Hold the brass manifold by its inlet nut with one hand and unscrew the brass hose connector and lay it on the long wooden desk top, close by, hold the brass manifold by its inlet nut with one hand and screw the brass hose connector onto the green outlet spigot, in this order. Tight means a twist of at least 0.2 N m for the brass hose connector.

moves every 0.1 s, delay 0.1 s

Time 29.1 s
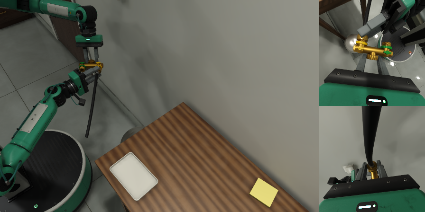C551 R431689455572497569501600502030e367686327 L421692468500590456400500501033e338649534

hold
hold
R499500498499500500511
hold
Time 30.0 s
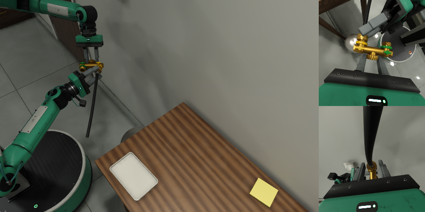C551 R431689454572493570508600501041e368686327 L421692468500590456400500501033e338649534

R499499501501500522500
R499498501501500524500
R500501501501500528500
R500503501500500533500
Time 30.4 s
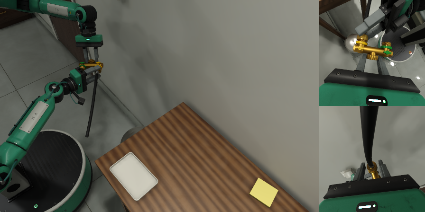C551 R431690455570515570477597502041e364687329 L421692468500590456400501501033e338649534

R498503500500499538500
R497503500501499542500
R496502500501499545500
R496501500500499547500
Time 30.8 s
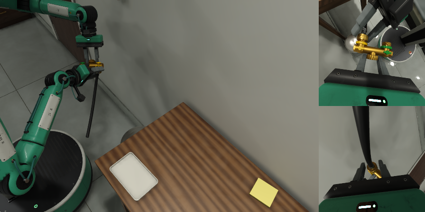C551 R431691455551549570429570503041e385685328 L421692468500590456400500501033e338649534

R496500500500499548500
R496500500501499549500
R496499500501499551500e527492509
R496498500501500551500e517498513
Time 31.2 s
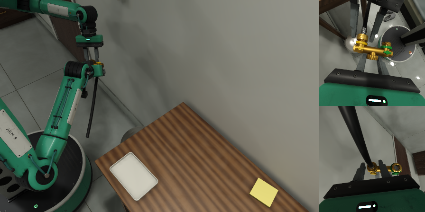C551 R429692455505570571400506502041e404679330 L421692468500590456400500501033e338649534

R496497501501500551500e509503517
R496497501501499551500e503507521
R496496501501499552500
R496496500501500551500
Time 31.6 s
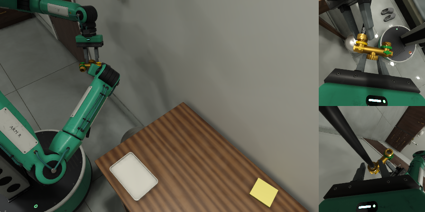C551 R428692455454553572425434501041e408680336 L421692468500590456400500501033e338649534

R497495500501500550500
R497496500501499544500
R498496501501499533476
R498497501501500520500
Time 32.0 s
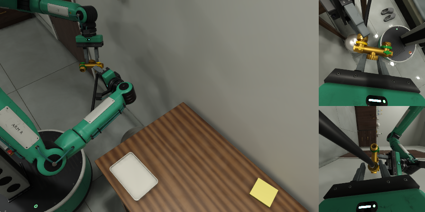C551 R427690455430507571489401499041e404685346 L421692468500590456400500501033e338649534

hold
R498499500500500501500
hold
R498500500499500486500
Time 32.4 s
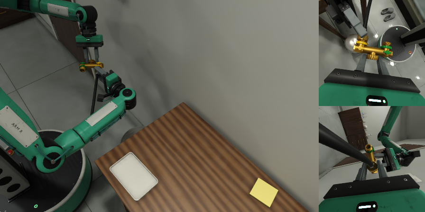C551 R427690455430494571507400498030e402686348 L421692468500590456400500501033e338649534

R499502500499501466500
R499503499499501453500
R500503499499500450500
R501502499498500449500
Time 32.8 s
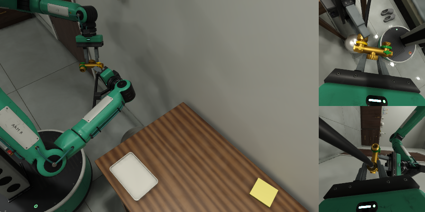C551 R427691455435524572464407499030e406683342 L421692468500589455400500501033e337649534

R502502499499501450500
R503502499499501450500e499493482
R503501499499501450500
R503500499499501451500
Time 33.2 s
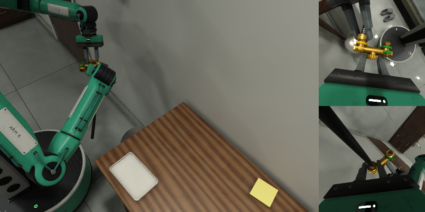C551 R428692455466560572413450501031e408678332 L421692468500589455400500501033e338649534

R503499499499500451500e480506493
R503498499499500452500
R502498499499500452500e455515498
R502498499498500453500
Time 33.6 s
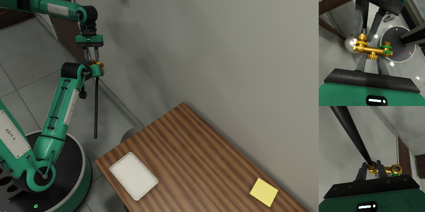C551 R430692455524566571405532503030e399681328 L421692468500589455400500501033e338649534

R502497498498500454500
R501497498498500457500
R500498498498500463500
R499498498499500469500
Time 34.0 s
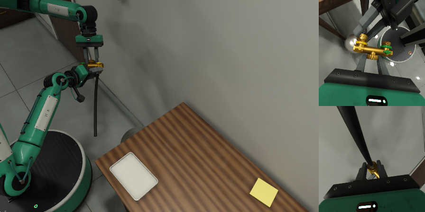C551 R431691455558540570440580503030e376686327 L421692468500589455400500501033e338649534

R499498499499500472500
R499499499499501475500
R499500498499501480500e453501520
R499502499498501484500e486500508
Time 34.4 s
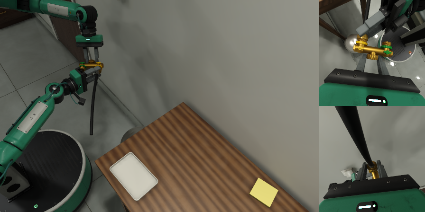C551 R431689455571510570484599503030e353687332 L421692468500590456400500501033e338649534

R500502499499500487500
R500502498499500493500
hold
hold
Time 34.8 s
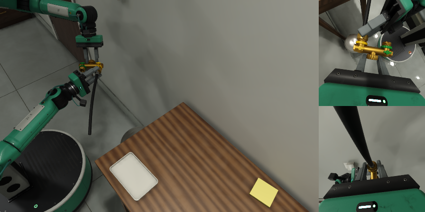C551 R431689455571493570508600502030e354687332 L421693468500590456400500501033e338649534

hold
hold
hold
R500501499500500500511
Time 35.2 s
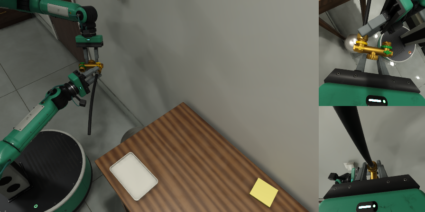C551 R431689455571493570508600502030e353687332 L421693468499590456400500501033e338649534

hold
hold
hold
R499500500499500502500
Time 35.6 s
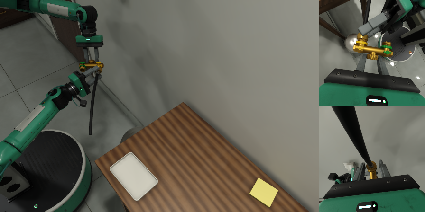C551 R431689454571493570508600502041e354687332 L421692468500590456400500501033e338649534

R499500500499500507500
R499499499500501512500e474501514
R499498500501500514500
R500499501501500515500
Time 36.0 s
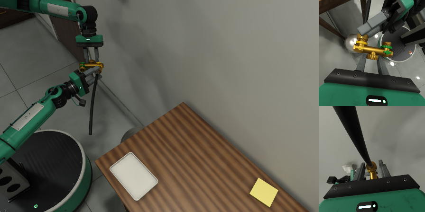C551 R432690454572501569497600501041e346687336 L421692468500590456400500501033e338649534

R501501500500500515500
R500501500500500515500
R499500500501500520500
R499501500501500530500
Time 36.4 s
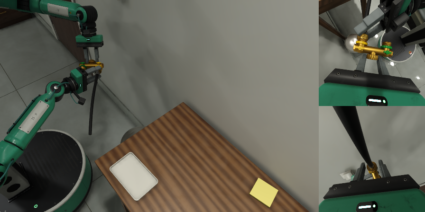C551 R432690455570517570475597502041e359687331 L421692468500590456400500501033e338649534

R499502500500499538500
R498503500500498543500
R496502500501499547500
R495501500501499548500
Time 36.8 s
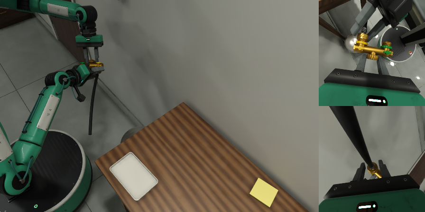C551 R431691455551550570429570502041e382685328 L421692468500590456400500501033e338649534

R495500501501499549500
R496500500500499550500e543488507
R496499500501499551500
R497498500501500551500
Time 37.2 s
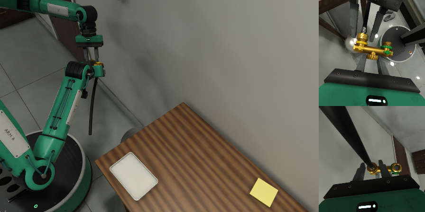C551 R429692455503570571400503501041e402681331 L421692468500590456400500501033e338649534

R497497500501500552500e510503518
R496496501501500551500
R496496501501499551500
R496495500501499551500
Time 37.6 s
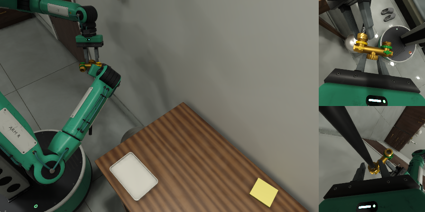C551 R428692455453552572426432501041e407681337 L421692468500590456400500501033e338649534

R497495500501500550500
R497496501501500542500
R497497501501499532476
R498497500501500519500
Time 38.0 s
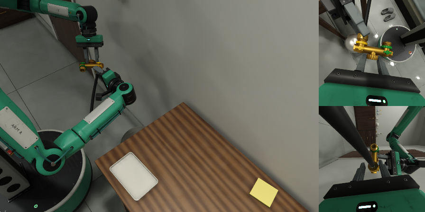C551 R427690455431506572490400499041e403686346 L421692468500590456400500501033e338649534

R499498500500500507500
R499499500
R499499500500500499500
R499501500500500484500
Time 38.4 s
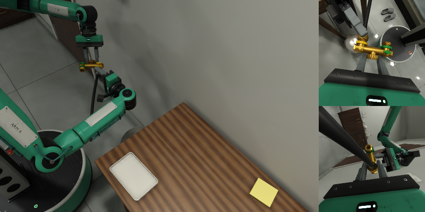C551 R427690455430494571508400499030e401687349 L421692468500590456400500501033e338649534

R499502500499501463500
R500502499499501452500
R500503498499501450500
R501503499499501450500e507490480
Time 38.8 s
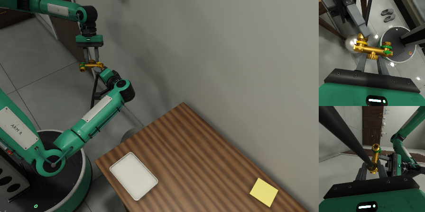C551 R427691455436526572462407499030e405684343 L421692468500589455400501501033e337650535

R503502499498500450500
R503501499498500450500
R504500499499501450500e493497485
R504499499500501450500e483502489
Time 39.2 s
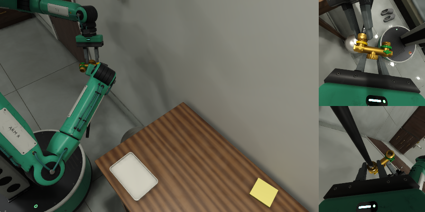C551 R428692455466562571413451501031e407679333 L421692468500589455400501501033e338649534

R503498499500500451500e477505491
R503498499499500452500
R503497499499500452500e461511495
R503497498499500452500e448513497
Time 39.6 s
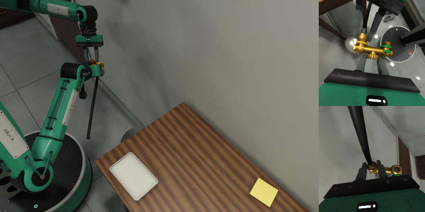C551 R430692455519568571403524503030e397682329 L421692468500589455400500501033e338649534

R502497498499500454500
R501497498499501457500
R500497498498501464500
R499498498498501470500
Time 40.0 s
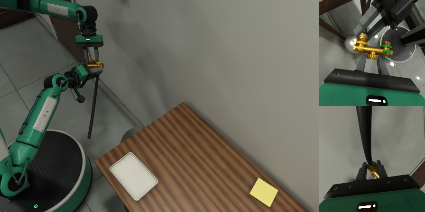C551 R432690454562534570449586503030e373686328 L421692468500589455400500501033e338649534

R500498499499500472500
R499498499500500476500
R498500498499501484500e449499526
R499501499499501489500e469498520
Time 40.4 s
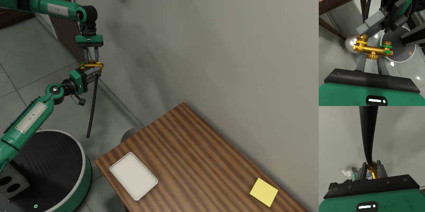C551 R432689454571509570486599502030e348687334 L421692468500590455400501501033e338649534

R500502499499501490500
R500502498499501491500
R500501498499500494500e520502489
hold
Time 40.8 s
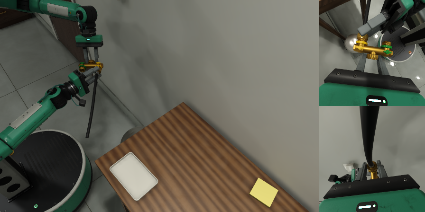C551 R431689454572495569506600502030e346687336 L421692468500590455400500501033e338649534

hold
R498500499
hold
R499501498500500500511
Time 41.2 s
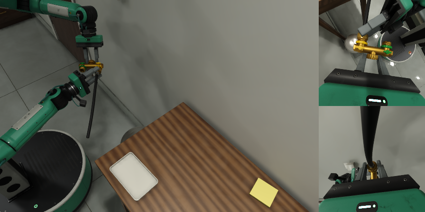C551 R431689454571493570508600502030e348687335 L421692468500589455400500501033e338649534

hold
hold
R499500499
hold
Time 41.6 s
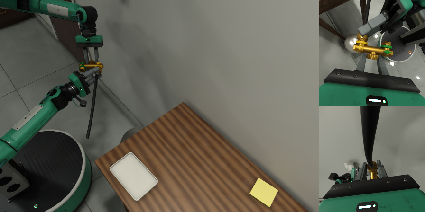C551 R431689454571493570508600502030e349687334 L421692468500590456400500501033e338649534

hold
hold
hold
hold
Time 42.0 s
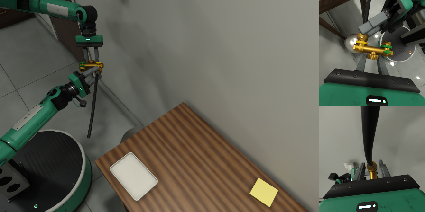C551 R431689454571493570507600502041e348687334 L421692468500590456400500501033e338649534

R500500500500501505500
R500500500500501509500e470499519
R498499500500500510500e489500508
R499498500501499510500
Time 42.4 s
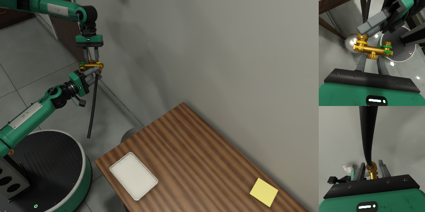C551 R432690454572499569500600502041e341687339 L421692468500590456400500501033e338649534

R500500500501500511500e531502484
R500500500500500511500
R499501500499500511500
R499500500500500511500
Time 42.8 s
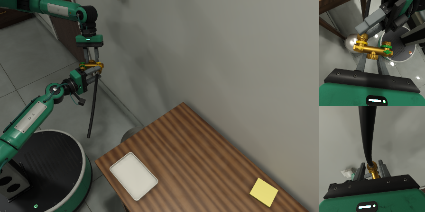C551 R432690454571512570482598502041e351687333 L421692468500590456400500501033e338649534

R499500500500500513500
R500500500501500522500
R500502500501499533500
R498503500501499541500
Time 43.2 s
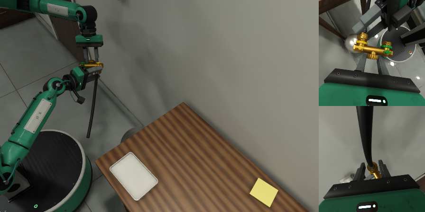C551 R432690454565531570455589503041e365687329 L421692468500590456400500501033e338649534

R497503500500499546500
R496501500500499548500
R495500500501499550500
R495500500501499551500
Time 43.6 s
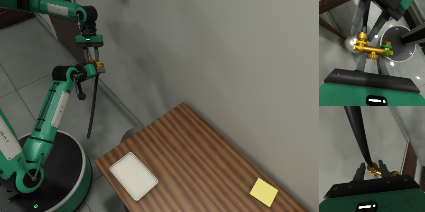C551 R430692454530564571408540502041e390684329 L421692468500590456400500501033e338649534

R496499500501499551500
R496498500501499551500
R496497500501499552500
R497497501501500552500
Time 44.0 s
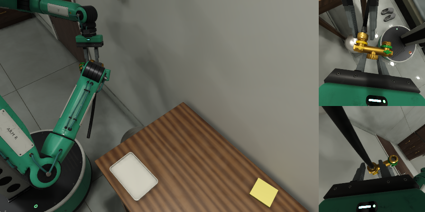C551 R428692454475566571407464501041e404681333 L421692468500590456400500501033e338649534

R497497501501500551500
R496496501501500551500
R496495501501500550500
R497495500501499546500
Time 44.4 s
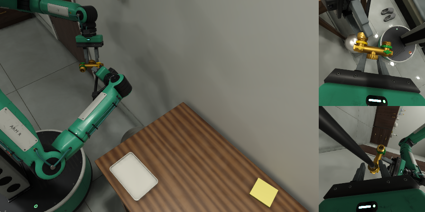C551 R428691454440535572451413500041e405683341 L421692468500590456400500501033e338649534

R498496500501499537500
R498497500501500524476
R498498500500500511500
R498499500500500503500
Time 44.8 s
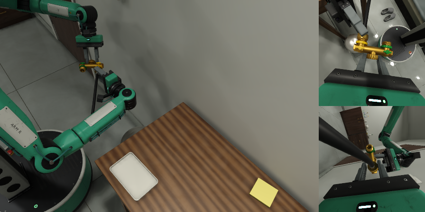C551 R427690454430494571507400499030e401687348 L421692468500590456400500501033e338649534

hold
R499500501500500491500
R499501500499500472500
R499502500499501456500
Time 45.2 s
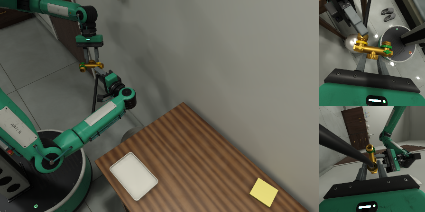C551 R427690455430501572497400499030e401687348 L421692468500590456400500501033e338649535

R500503499499501450500e511490479
R501503499499500450500
R502502499498500449500
R503502499499501449500
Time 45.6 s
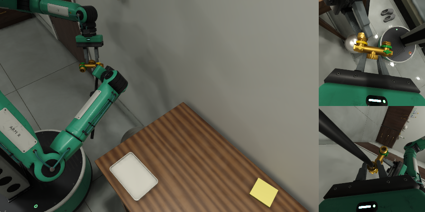C551 R428691454451550572429430500030e406682339 L421692468500589455400500501033e337650534

R503501499499501451500e494496484
R503500499499501450500
R504499499499501450500
R504498499499500450500e472507493
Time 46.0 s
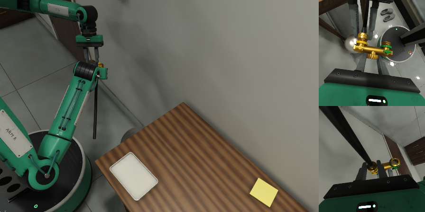C551 R429692454495570572400490502030e404680330 L421692468500589455400500501033e338649534

R503498499499500451500
R502497499499500452500e452512496
R502497498499500453500e443511498
R502496498498500455500
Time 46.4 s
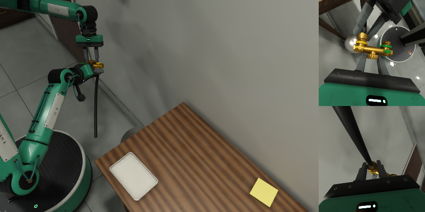C551 R431691454549551571426567503030e386684328 L421692468500589455400500501033e338649534

R500497498498501461500
R500498499499501468500
R500497499499500471500
R499498499499500475500
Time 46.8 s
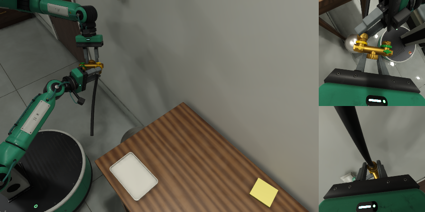C551 R432690454569517570473596503030e361687329 L421692468500590455400500501033e338649534

R498499499499500484500
R498500498500501490500e465498522
R500500498500501492500
R500502499499500493500e487499511
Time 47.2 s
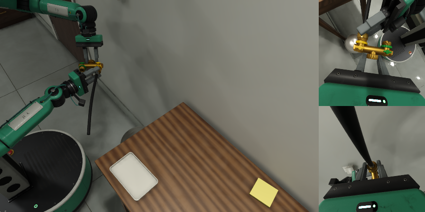C551 R431689454572500569497600502030e340687339 L421692468500589455400501501033e338649534

R499502499499500493500e515502492
R499501498500500493500
hold
hold
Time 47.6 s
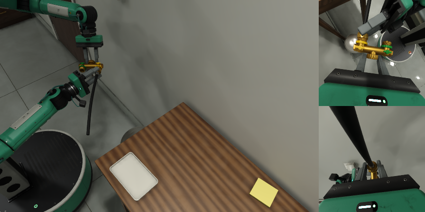C551 R432689454571493570508600502030e345687336 L421692468500590456400500501033e338649534

hold
hold
hold
hold
